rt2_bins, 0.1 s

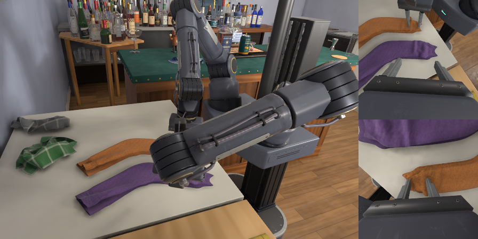R 375 69 802, 4 -3 -100, 85 -53 5, 40. L 472 266 880, -38 -56 -74, -83 56 0, 88. Base. Camera 685 681 1301, -37 -79 -49, -91 40 4

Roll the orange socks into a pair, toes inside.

0 128 128 126 128 128 128 162 128 128 128 129 128 128 21 128 128 128
